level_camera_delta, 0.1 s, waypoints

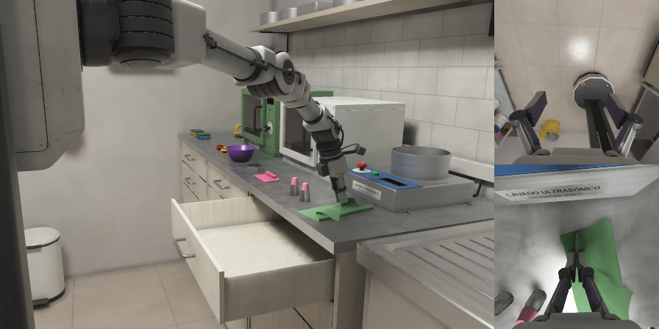R 282 369 1187, 29 95 10, 33 0 -95, 2. L -799 215 926, 0 100 0, 94 0 35, 96. Camera 1276, 0 22 98, 100 -1 0

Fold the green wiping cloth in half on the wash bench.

R500504498500500500498 L500500499500500500500
